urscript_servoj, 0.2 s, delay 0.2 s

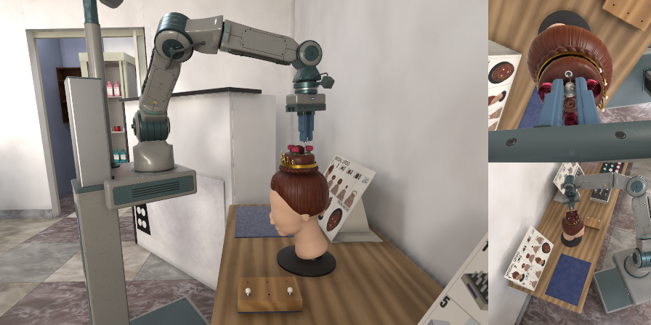R joints 99 50 71 85 132 -77 -111, 352 -480 1113, 2 -1 -100, -100 9 -2, 12. Torso joints 595. Camera -260 -1018 1183, 58 80 -18, 81 -59 -2
servoj([1.7346, 0.8721, 1.2349, 1.4856, 2.3093, -1.3483, -1.9302])
rq_move(227)
set_torso([0.595])

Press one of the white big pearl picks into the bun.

servoj([1.7321, 0.9030, 1.2075, 1.5285, 2.2760, -1.2898, -1.9067])
rq_move(255)
